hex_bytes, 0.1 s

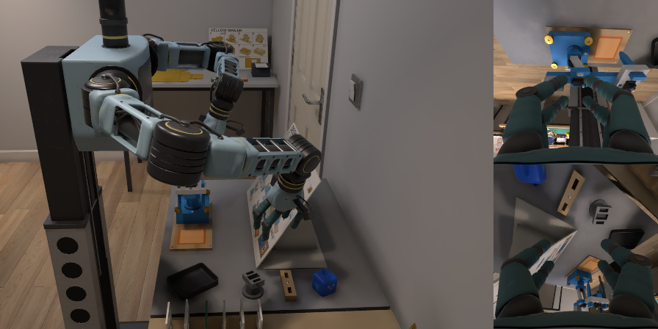R 83 597 920, -17 95 25, -82 0 -57, 71, tips 19 -44 131, 19 44 131, -19 43 131, -19 -43 131. L -122 551 1212, -36 93 -2, 9 2 -100, 21, tips 19 19 131, 19 -19 131, -19 -19 131, -19 19 131. Base. Camera 1572, 1 43 90, 100 -2 0

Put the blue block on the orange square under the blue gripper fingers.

88A79A8668EE7629F578A8008317FF8007AB7FF8007B68008008477FF88E6DA81A7FC8A0818CF8800800800800800800800800800800800800800800800
